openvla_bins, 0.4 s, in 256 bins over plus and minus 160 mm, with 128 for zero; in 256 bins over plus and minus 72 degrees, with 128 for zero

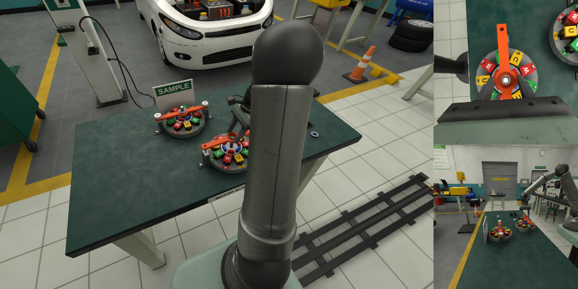R 66 -37 753, -38 72 58, -40 -69 60, 51. Camera 671, 0 -66 -76

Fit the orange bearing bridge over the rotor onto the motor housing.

128 139 141 128 128 128 95
